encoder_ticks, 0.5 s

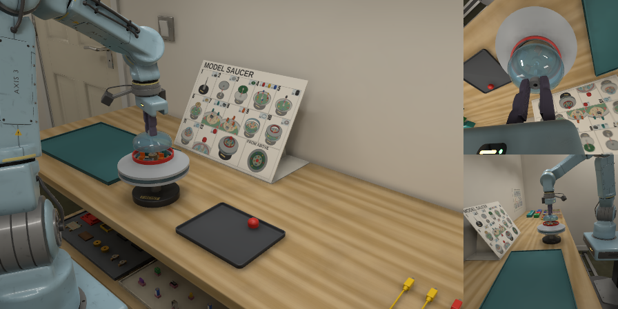R joints -61 17 -49 112 -3 68 1, 447 146 188, 0 0 -100, 26 97 0, 17. Torso joints 430. Base. Camera -133 -666 552, 67 62 -41, 68 -74 0
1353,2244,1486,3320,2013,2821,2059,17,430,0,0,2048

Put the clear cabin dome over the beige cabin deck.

1355,2249,1489,3327,2023,2808,2061,0,430,0,0,2048
